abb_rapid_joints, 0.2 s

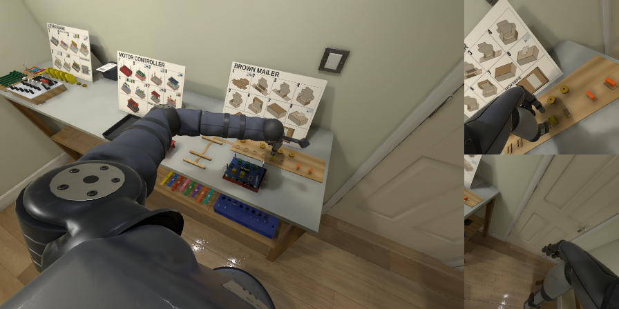R joints -8 65 54 127 79 -105 16, 357 -451 331, 0 0 -100, 100 0 0, 96, tips 15 -12 123, 21 106 124, 4 106 125, -13 107 122, -28 104 102. L joints 62 43 -79 98 33 -71 74, 597 208 62, 0 0 -100, -98 -22 0, 9, tips 15 -30 124, 15 -64 126, 6 -43 74, -10 -40 66, -22 -39 60. Torso joints 735. Base. Head 38 50. Camera 110 48 621, 50 40 -77, 62 -78 0
T_ROB_R: MoveAbsJ [-8.1,64.6,53.8,126.8,79.0,-105.0,15.9], vmax, fine, tool0;
T_ROB_R: g_MoveTo 96.0;
T_ROB_R: Set_thumb [14.9,-12.0,123.1];
T_ROB_R: Set_index [21.1,105.6,124.2];
T_ROB_R: Set_middle [3.9,106.2,125.3];
T_ROB_R: Set_ring [-12.6,106.7,121.6];
T_ROB_R: Set_little [-28.2,104.4,102.2];
T_ROB_L: MoveAbsJ [61.8,43.1,-79.4,97.5,33.1,-71.2,74.5], vmax, fine, tool0;
T_ROB_L: g_MoveTo 8.6;
T_ROB_L: Set_thumb [15.2,-29.9,124.1];
T_ROB_L: Set_index [15.5,-63.8,125.7];
T_ROB_L: Set_middle [6.3,-43.2,73.9];
T_ROB_L: Set_ring [-9.8,-40.3,66.1];
T_ROB_L: Set_little [-21.5,-39.3,60.0];
Set_torso [735.0];
Set_base [0.0,0.0,0.0];
Set_head [38.4,50.4];

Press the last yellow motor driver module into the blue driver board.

T_ROB_L: MoveAbsJ [61.2,43.0,-79.5,97.5,32.2,-70.8,75.0], vmax, fine, tool0;
T_ROB_L: g_MoveTo 8.8;
T_ROB_L: Set_thumb [15.4,-30.3,124.1];
T_ROB_L: Set_index [15.4,-63.6,125.7];
T_ROB_L: Set_middle [6.2,-43.3,74.1];
T_ROB_L: Set_ring [-9.8,-40.4,66.1];
T_ROB_L: Set_little [-21.3,-39.3,60.0];
Set_head [38.2,50.4];
